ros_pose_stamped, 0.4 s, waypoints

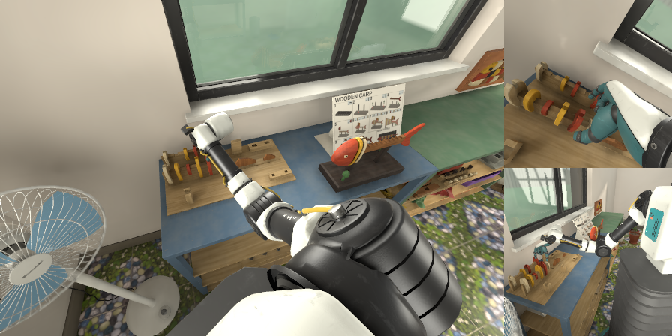R 611 -322 163, 9 20 -97, 91 -41 0, 53, tips 15 0 124, 15 93 125, 6 44 74, -10 40 66, -22 39 60. Base. Head -43 49. Camera 50 -58 740, 48 -45 -76, -68 -73 0
pose: {position: {x: 0.6115, y: -0.3224, z: 0.1628}, orientation: {x: -0.835, y: -0.538, z: -0.094, w: 0.061}}
gripper: {position: 0.0531}
thumb: {thumb_x: 0.0148, thumb_y: 0.0003, thumb_z: 0.1242}
index: {index_x: 0.0150, index_y: 0.0933, index_z: 0.1253}
middle: {middle_x: 0.0060, middle_y: 0.0436, middle_z: 0.0744}
ring: {ring_x: -0.0099, ring_y: 0.0399, ring_z: 0.0659}
little: {little_x: -0.0217, little_y: 0.0392, little_z: 0.0595}
base: {forward: 0.0000, left: 0.0000, turn_left: 0.000}
head: {pan: -0.750, tilt: 0.855}

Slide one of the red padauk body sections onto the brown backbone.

pose: {position: {x: 0.6113, y: -0.3214, z: 0.1587}, orientation: {x: -0.832, y: -0.544, z: -0.094, w: 0.063}}
gripper: {position: 0.0534}
thumb: {thumb_x: 0.0148, thumb_y: 0.0009, thumb_z: 0.1245}
index: {index_x: 0.0150, index_y: 0.0929, index_z: 0.1255}
middle: {middle_x: 0.0059, middle_y: 0.0436, middle_z: 0.0745}
ring: {ring_x: -0.0100, ring_y: 0.0401, ring_z: 0.0654}
little: {little_x: -0.0209, little_y: 0.0388, little_z: 0.0595}
base: {forward: 0.0002, left: 0.0006, turn_left: 0.001}
head: {pan: -0.747, tilt: 0.855}
